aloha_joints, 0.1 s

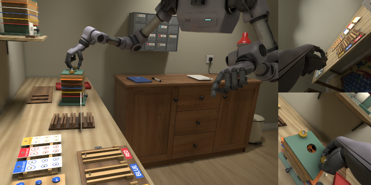R joints 4 46 99 33 -66 23, 500 -532 191, -1 0 -100, 97 -26 -1, 20, tips 17 29 124, 22 62 125, 5 65 125, -12 41 58, -27 38 53. L joints -15 27 124 2 -48 3, 472 387 220, 43 30 -86, -90 25 -36, 0, tips 32 -78 94, 26 -110 121, 5 -40 64, -11 -38 59, -27 -36 54. Torso joints 614. Base. Camera 1122 654 396, -68 -69 -26, -72 69 5
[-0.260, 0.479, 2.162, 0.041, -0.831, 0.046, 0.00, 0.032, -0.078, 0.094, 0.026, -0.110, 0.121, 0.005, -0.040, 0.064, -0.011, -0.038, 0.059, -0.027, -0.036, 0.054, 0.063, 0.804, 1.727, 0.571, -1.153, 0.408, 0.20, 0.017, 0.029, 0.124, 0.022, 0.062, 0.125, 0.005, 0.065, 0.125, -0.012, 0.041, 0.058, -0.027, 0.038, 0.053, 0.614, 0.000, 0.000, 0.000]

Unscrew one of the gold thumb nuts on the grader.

[-0.259, 0.477, 2.161, 0.038, -0.832, 0.044, 0.00, 0.032, -0.078, 0.094, 0.027, -0.110, 0.121, 0.005, -0.040, 0.065, -0.011, -0.038, 0.059, -0.027, -0.036, 0.054, 0.083, 0.929, 1.635, 1.041, -1.059, -0.177, 0.05, 0.016, 0.045, 0.118, 0.021, 0.056, 0.122, 0.005, 0.056, 0.121, -0.011, 0.041, 0.058, -0.027, 0.039, 0.052, 0.614, 0.000, 0.000, 0.000]
